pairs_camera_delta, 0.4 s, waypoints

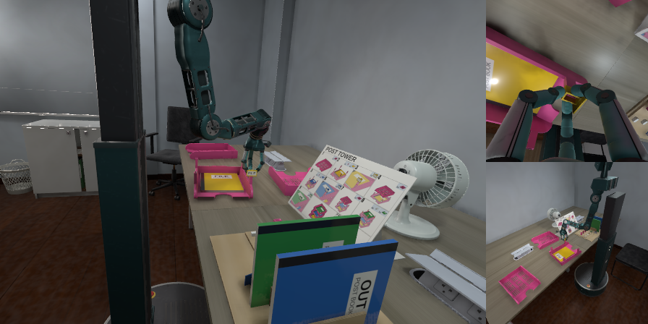R 36 36 1133, -12 98 17, 16 19 -97, 14, tips 0 -13 151, 14 8 152, -15 9 153. Base. Camera 1211, 7 -96 -27

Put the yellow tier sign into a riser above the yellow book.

position x=-1 y=+10 z=+3 grip=-14 thumb thumb_x=+0 thumb_y=+3 thumb_z=-1 index index_x=-13 index_y=-8 index_z=-7 middle middle_x=+14 middle_y=-8 middle_z=-7 | base forward=+1 left=+0 turn_left=+0.0
